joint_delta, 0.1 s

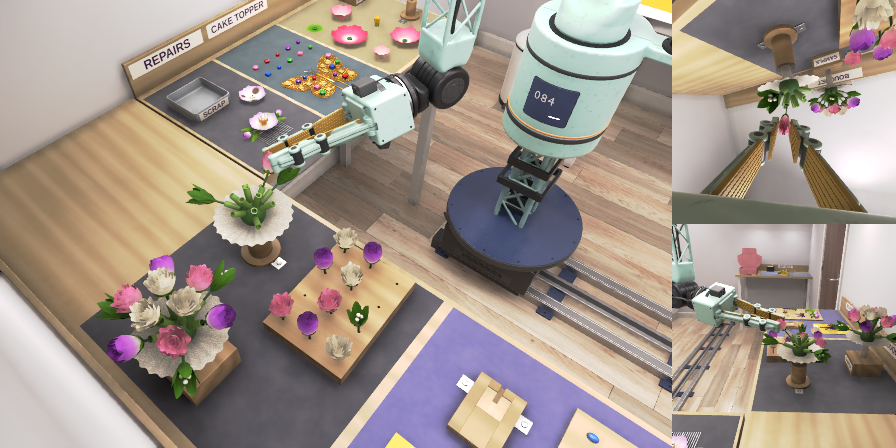R joints 11 49 129 11 -81 18, 911 -234 203, 92 -37 -14, 39 87 31, 22. Torso joints 150. Camera 1332 248 778, -49 -41 -77, -64 77 -1

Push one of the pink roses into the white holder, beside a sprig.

R499508491501502500495
